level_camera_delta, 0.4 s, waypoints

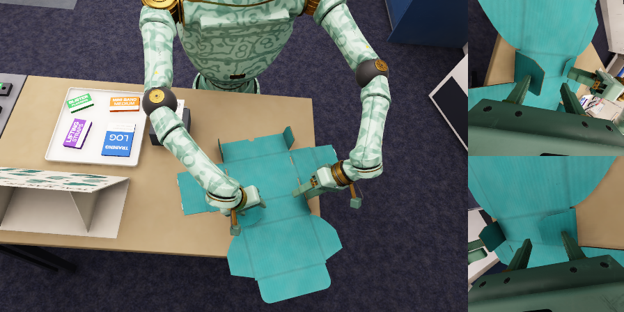R 116 952 325, 46 88 10, -86 47 -20, 59. L 265 911 359, -61 78 -14, -76 -62 -17, 60. Base. Camera 1745, 6 88 46, 100 -6 0

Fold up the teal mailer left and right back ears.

R499507500500500500501 L477535493505500480499
